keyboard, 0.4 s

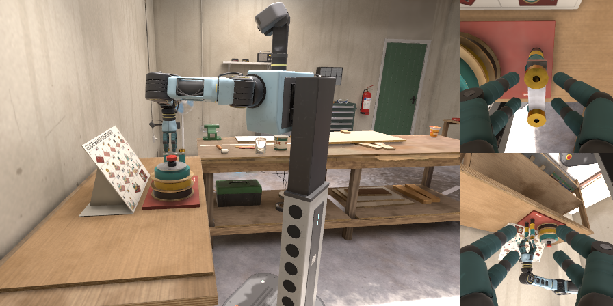R 125 155 1602, -46 74 -49, 73 0 -69, 46, tips 19 -31 131, 19 31 131, -19 30 131, -19 -31 131. L -277 318 1266, 0 100 0, -12 0 99, 40, tips 19 28 131, 19 -28 131, -19 -28 131, -19 28 131. Base. Camera 1322, 0 26 97, 100 -2 0

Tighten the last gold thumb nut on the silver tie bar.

L> a10 r1 w11 q47
